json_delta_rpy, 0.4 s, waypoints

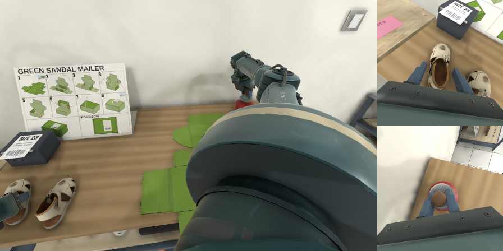R 209 -881 101, -18 -47 -87, -92 39 -1, 27. L 614 -36 48, 68 -36 -64, -47 -88 0, 64. Base. Head -60 38. Camera 72 -72 497, 40 -69 -61, -86 -50 0

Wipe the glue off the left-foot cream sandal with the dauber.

{"right": {"position": {"x": 0.2, "y": -0.2, "z": -10.2}, "rotation": {"roll": 0.6, "pitch": 0.2, "yaw": 0.0}, "grip": 0.00}, "left": {"position": {"x": 13.5, "y": -7.3, "z": -18.6}, "rotation": {"roll": 0.1, "pitch": -0.1, "yaw": 0.0}}, "base": {"forward": -0.1, "left": -0.1, "turn_left": 0.0}, "head": {"pan": 0.1, "tilt": 0.0}}
